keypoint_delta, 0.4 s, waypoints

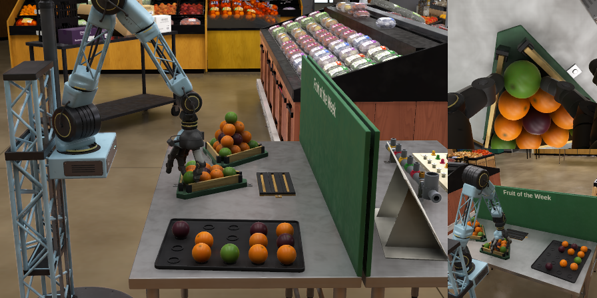R -131 765 2273, 0 100 0, -65 0 76, 47, tips 0 -36 176, 30 95 176, 0 34 178, -30 94 176. Base. Camera 845, 0 28 96, 100 1 0

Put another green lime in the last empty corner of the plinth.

R500503499492501511510501490t500501500i500500500m500499500r500500500 B500500500
